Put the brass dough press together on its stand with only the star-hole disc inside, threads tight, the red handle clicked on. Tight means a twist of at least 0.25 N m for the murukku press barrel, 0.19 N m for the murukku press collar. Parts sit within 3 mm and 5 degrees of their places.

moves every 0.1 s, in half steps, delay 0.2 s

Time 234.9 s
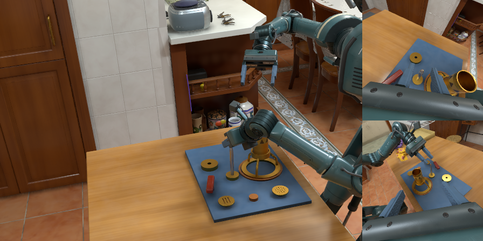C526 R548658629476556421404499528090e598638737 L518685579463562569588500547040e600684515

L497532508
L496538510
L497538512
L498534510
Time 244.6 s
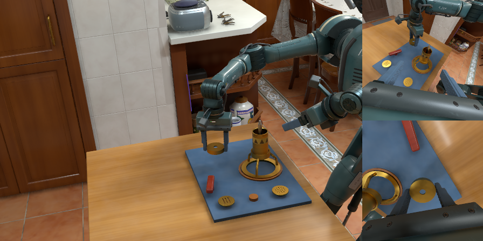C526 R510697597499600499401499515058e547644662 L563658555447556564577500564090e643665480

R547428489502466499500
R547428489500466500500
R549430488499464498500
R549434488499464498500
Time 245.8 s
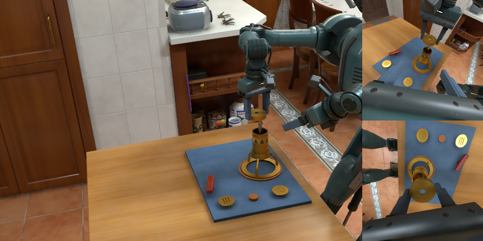C526 R543669590500600499416499446058e547629664 L563658555447556564577500564090e644665480

R500500500500500500500
hold
hold
R500512500
R498524501
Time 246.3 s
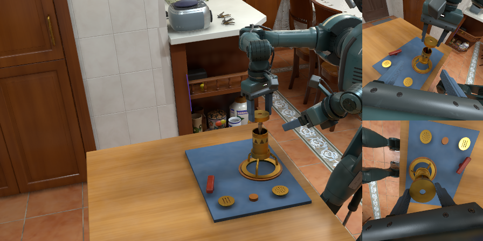C526 R544669590500600499416499445058e547629664 L563658555447556564577500564090e644665480

R498530501
R500526500
R500526500
R500524500
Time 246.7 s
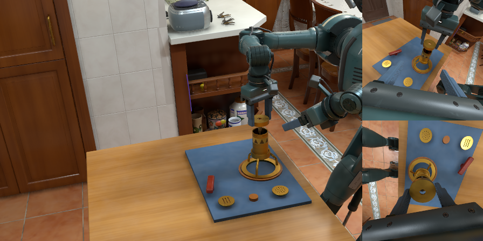C526 R544675590500600499416499446058e547632664 L563658555447556564577500564090e644664480

R500522500
R500520500
R500520500
R500518500
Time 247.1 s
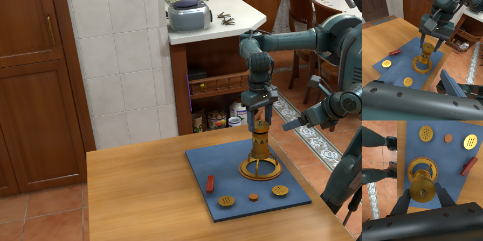C526 R544680590500600499416499446058e547634664 L563658555447556564577500564090e644664480

R500510500
hold
R500502500
hold
R500502500500506500500 L499504503500500500460
R500502500500542500500 L496522510500500500460
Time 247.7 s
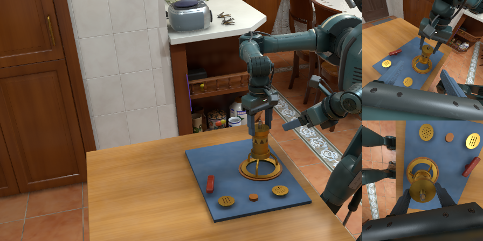C526 R544682590500600499416499446058e547635665 L563658555447556564577500564090e644665480

R500502500500582500500 L493542518499500498460
R500502500500602500500 L489564524499500498460
R500502500500606500500 L485578530497500499460
R500502500500608500500 L484586535497502497460
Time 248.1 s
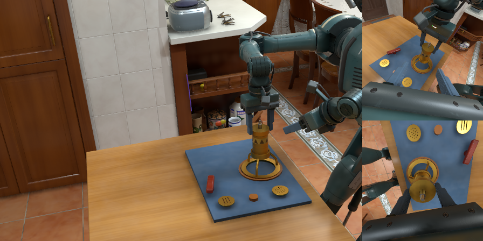C526 R544682590500600499400500490058e547635664 L561666558448557564577500564059e643669482

R500502500500608500500 L483588537497502497464
R500502500500606500500 L483592537
R500502500500606500500 L483592537497500499500
R500502500500606500500 L481590538497500497500
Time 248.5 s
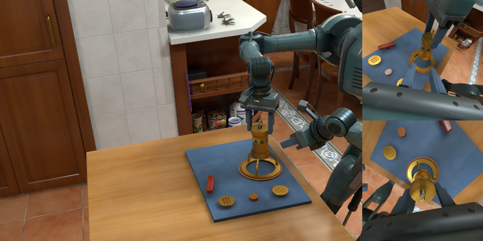C526 R544682590500600500422500563058e547636664 L558685566449559563578500563023e641679488

R500502500498606501500 L479586537
R500502500498606501500 L477576538497500499500
R500502500498606501500 L474562537497500499500
R500502500497606499500 L476542532
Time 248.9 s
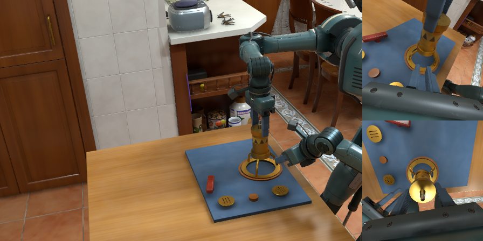C526 R544682590500600500488500599058e547636664 L554704574450561562578500563014e639689497

R500502500498606501500 L481526523
R500502500498606501500 L489512511
R500502500498606501500
R500502500498606501500 L500500500
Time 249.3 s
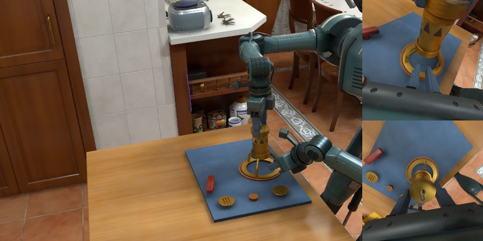C526 R544682590501600500560500580058e547636664 L550710579451561562578500563014e636694502

R500502500498598501500
R500502500498564501500
hold
hold
